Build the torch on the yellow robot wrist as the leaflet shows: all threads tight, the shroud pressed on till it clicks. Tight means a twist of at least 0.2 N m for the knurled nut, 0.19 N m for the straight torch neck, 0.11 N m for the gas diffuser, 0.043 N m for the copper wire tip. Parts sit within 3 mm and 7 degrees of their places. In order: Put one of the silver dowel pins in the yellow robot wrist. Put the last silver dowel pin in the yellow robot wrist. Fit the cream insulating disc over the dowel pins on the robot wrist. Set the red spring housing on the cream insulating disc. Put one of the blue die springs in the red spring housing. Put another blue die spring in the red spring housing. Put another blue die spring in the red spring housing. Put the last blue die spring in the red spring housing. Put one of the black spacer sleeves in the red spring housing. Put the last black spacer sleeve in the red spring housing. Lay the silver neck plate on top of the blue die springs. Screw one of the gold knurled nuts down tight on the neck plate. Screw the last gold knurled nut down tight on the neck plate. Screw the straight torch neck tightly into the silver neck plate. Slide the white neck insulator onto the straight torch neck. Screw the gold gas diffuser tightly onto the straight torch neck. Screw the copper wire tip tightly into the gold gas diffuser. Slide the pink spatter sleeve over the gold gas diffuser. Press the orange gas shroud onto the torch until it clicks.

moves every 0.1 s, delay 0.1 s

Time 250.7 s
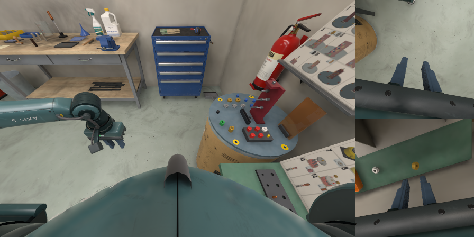C549 R692599248501600500510500600018e629509230 L438608309499600500400499500030e374535274 E500549

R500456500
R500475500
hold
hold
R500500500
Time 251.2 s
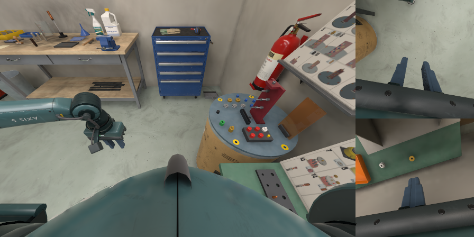C549 R692585249501600500510500600000e625501229 L438608309499600500400499500030e374535274 E500549

R499506499500501500540
R498523498500504500540
R498536497500506500540
R498539497500506500540
R497539497500506500540
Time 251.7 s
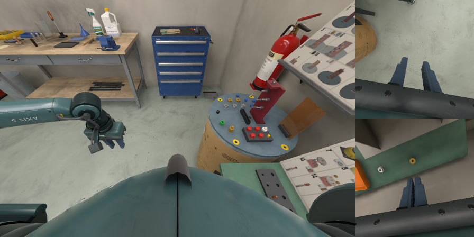C549 R692596247501600500516500599007e627504229 L438608309499600500400499500030e374535274 E500549

R496539497500506500533
R497539497500506500500
R498538497500506500500
R499538497500506500500
R501538497500504500500
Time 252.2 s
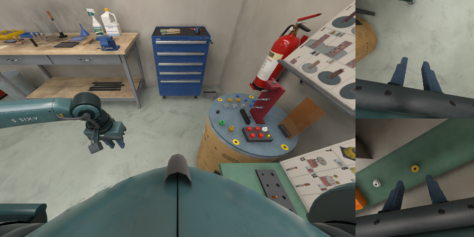C549 R690618246500600500527500596045e631516231 L438608309499600500400499500030e374535274 E500549

R504537499500502500500
R506533500
R506525500
R503512500
hold
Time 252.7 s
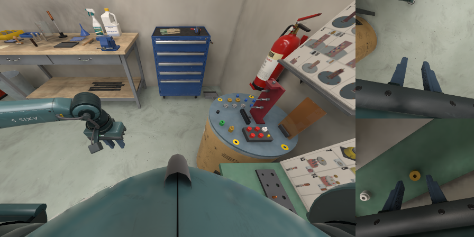C549 R692635245500600500530500595045e634533234 L438608309499600500400499500030e374535274 E500549

hold
hold
R500507500
R500515500
R500518500
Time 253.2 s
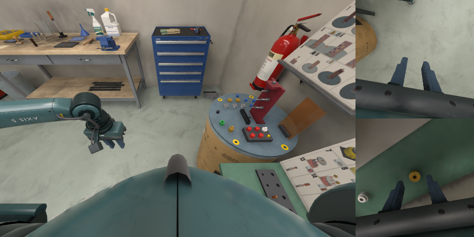C549 R692637245500600500530500595045e634535234 L438608309499600500400499500030e374535274 E500549

R500516500
R499512500
R500508500
hold
hold
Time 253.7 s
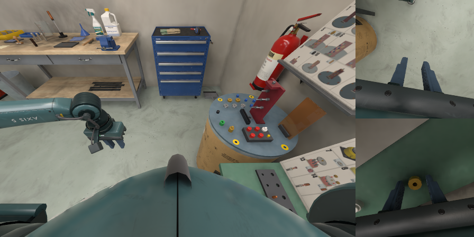C549 R692644245500600500530500595045e633542235 L438608309499600500400499500030e374535274 E500549

hold
R500500500500500499460
R500500500500500500460
R500500500500500500460
R500500500500500500467
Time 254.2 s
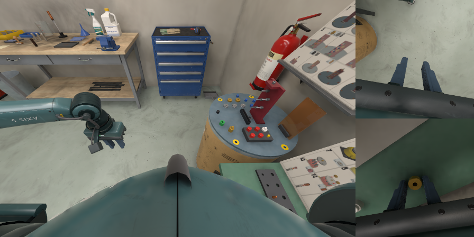C549 R692643245501600500530500595028e633542235 L438608309499600500400499500030e374535274 E500549

hold
hold
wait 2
R499490500
R498478500
R497465501
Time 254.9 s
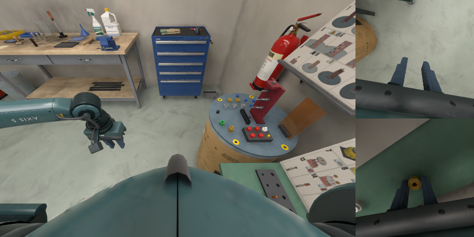C549 R692642245501600500530500595025e633540235 L438608309499600500400499500030e374535274 E500549

R494458500
R494453500
R495451500
R497450500
R499451500
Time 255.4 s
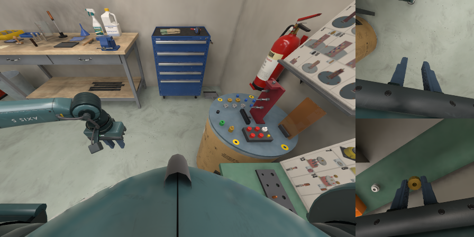C549 R690619245501600500530500595025e632517231 L438608309499600500400499500030e374535274 E500549

R500451500
R500451500e488471498
R500451500e488474500
R500451500
R500451500
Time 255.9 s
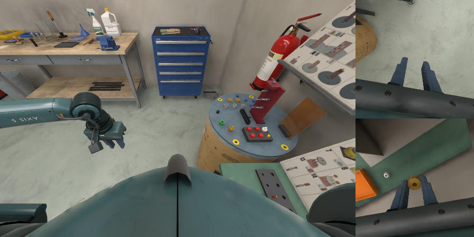C549 R689591245501600500530500595025e625500229 L438608309499600500400499500030e374535274 E500549

R500456500
R500474500
R500492500
R501500500
hold
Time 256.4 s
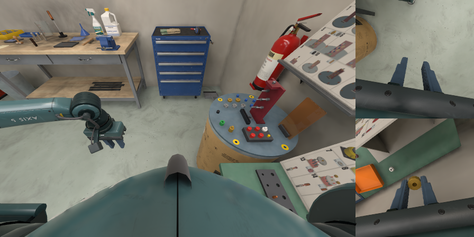C549 R689573245501600500530500595025e621493228 L438608309499600500400499500030e374535274 E500549

R500500500
R500495500e500494502 L500495500e500494500
R500487500e500486502 L500487500e500486500
R500479499e500480500 L500480500e500481500
R500476500e499478499 L500476500e500479499
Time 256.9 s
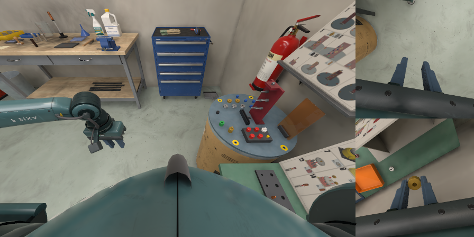C549 R689573246501600500530500595025e620492228 L438608309499600500400499499030e374535274 E500549

R500475500e500478500 L500476500e500478499
R500479500e500480500 L500479500e500479500
R500486500e501483500 L500486500e501482501
Re502491500 L500494500
hold
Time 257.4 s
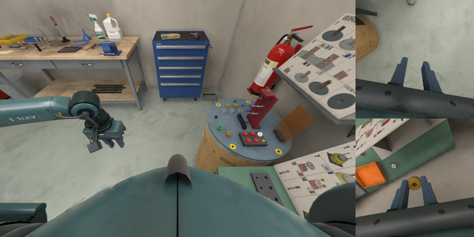C549 R689573246501600500530500595025e620492228 L438607309499600500400499500030e374535274 E500549

hold
hold
hold
hold
R499500500
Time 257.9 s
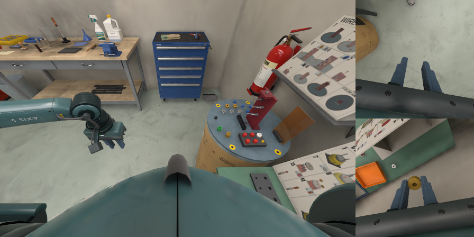C549 R689574246501600500530500595025e621493228 L438608309499600500400499500030e374535274 E500549

R496502501500499500500
R492505503500498500500e498498493
R488507505500497500500e497498488
R484508507500496500500e497498485
R480509509500495500500e496499481
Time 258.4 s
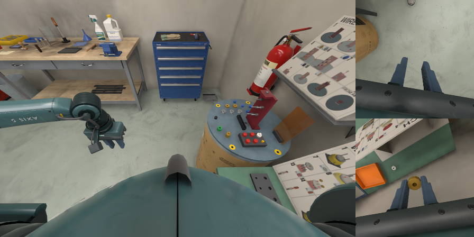C549 R685576247501600499527500596025e620492225 L438608309499600500400499500030e374535274 E500549

R477509511500494500500e497503477
R476507514500493501500e499508475
R477504515500491501500e501512475
R480501516500491500500e503517476
R482498517500491500500e504521478
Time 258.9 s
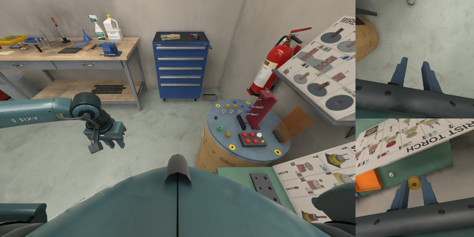C549 R673580254501600499513500599025e618495213 L438608309499600500400499500030e374535274 E500549

R484495516500491501500e506525481
R487492516500491501500e508527486
R490490515500492500500e508527490
R493487514500494500500e509529494
R495485513500495500500e509528498
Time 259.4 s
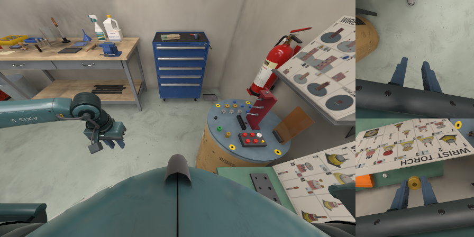C549 R666576263500600500497500600025e622508203 L438608309499600500400499500030e374535274 E500549

R497483513500496500500e509525503
R498483511500497500500e509522507
R499484509500498500500e507518507
R499486506e506515507
R500488505e505511507
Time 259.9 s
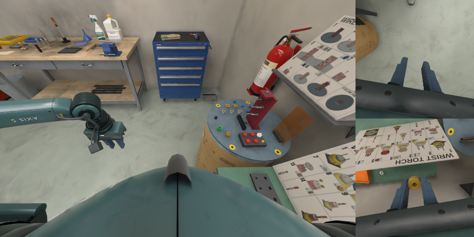C549 R665567270501600500491500600025e626521205 L438608309499600500400499500030e374535274 E500549

R500492503e503505505
R500496501e501502502
hold
hold
hold
R478504506500494500500
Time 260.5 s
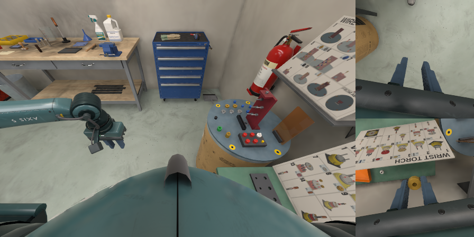C549 R665564271501600500491500600025e628524207 L438608309499600500400499500030e374535274 E500549

R456507513500489500500
R449508514499487500500
R449508514499487501500
R449509515500487501500e502505503
R449508515500487501500e504507507
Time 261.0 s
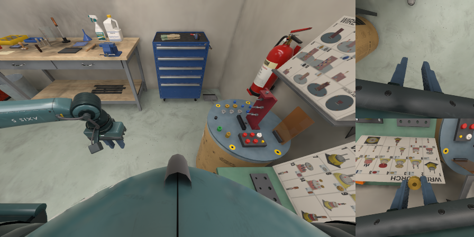C549 R644567277501600499473501596025e627524205 L438608309499600500400499500030e374535274 E500549

R448508515500487501500
R449508515500487500500
R449508514500487500500
R449508514500487501500
R450508515500487501500
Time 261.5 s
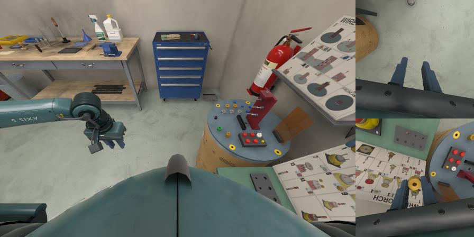C549 R616572285501600499450501586025e630526212 L438608309499600500400499500030e374535274 E500549

R450508515500487501500
R449508515500487501500
R449508514500487500500
R450508514500487500500
R451508514500487501500
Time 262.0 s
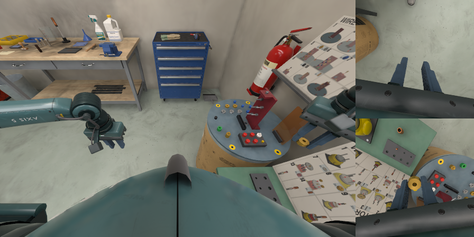C549 R588576293501600500430501571025e634533236 L438608309499600500400499500030e374535274 E500549

R456507513500489501500e489515553
R465506511500491500500
R480503506500495500500
hold
hold
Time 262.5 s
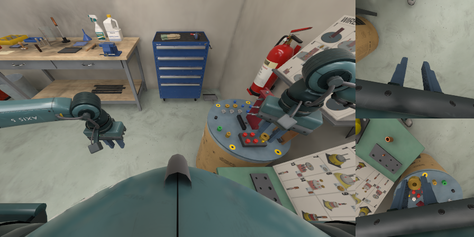C549 R567579300501600499418501557025e629541261 L438608309499600500400499500030e374535274 E500549

hold
hold
B500505500
B500513500
B500521500
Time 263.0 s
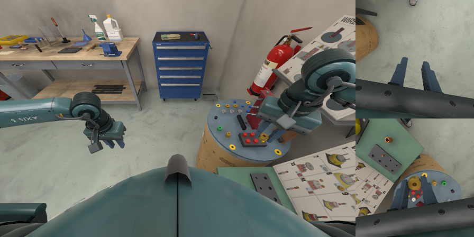C549 R567580300501600499418501557025e628541261 L438608309499600500400499500030e374535274 E500549

B500525500
B500524500
B500519500
R501500500 B500511500
B500503497
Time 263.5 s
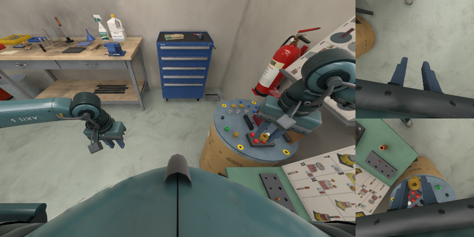C549 R567579300501600499418501557025e629541261 L438608309499600500400499500030e375535274 E500549

B499499490
B499498479
B499499467
B499499456
B498500447
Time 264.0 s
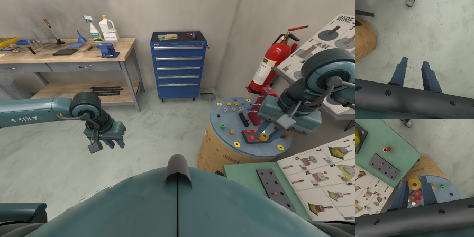C549 R567579300501600499418501557025e629541261 L438608309499600500400499500030e374535274 E500549

B498500440
B498499433
B498499428
B497499425
B497499424
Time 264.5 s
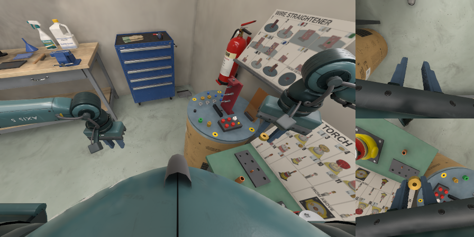C549 R567579300501600500418501557025e629541261 L438608309499600500400499500030e374535274 E500549

B497499424
B498500427
B498500430
B498499435
B498499442
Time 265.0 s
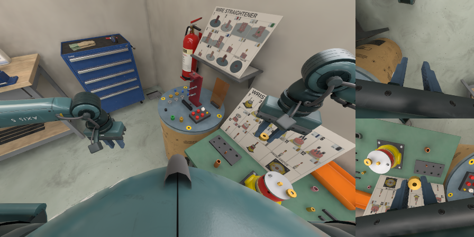C549 R567579300501600500418501557025e629541261 L438608309499600500400499500030e374535274 E500549

B498499451
B499500461
B499500471
B499500482
B500499492
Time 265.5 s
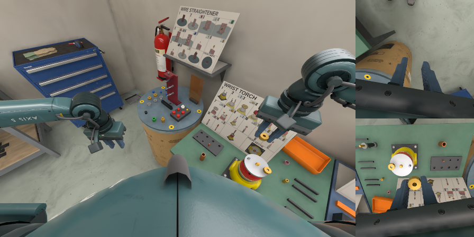C549 R567579300501600500418501557025e629541261 L438608309499600500400499499030e374535274 E500549

B500499493
B500499484
B500499472
B500499461
B500498452
